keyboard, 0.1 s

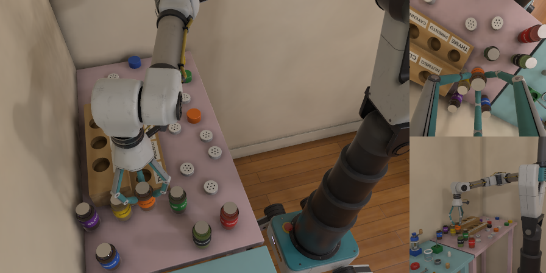R -142 677 373, 0 100 0, 29 0 -96, 37, tips 0 -23 198, 21 13 199, -22 14 199. Base. Camera 796, 0 79 62, 100 0 0

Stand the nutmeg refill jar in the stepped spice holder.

> a14 r11 w11 q2 x15
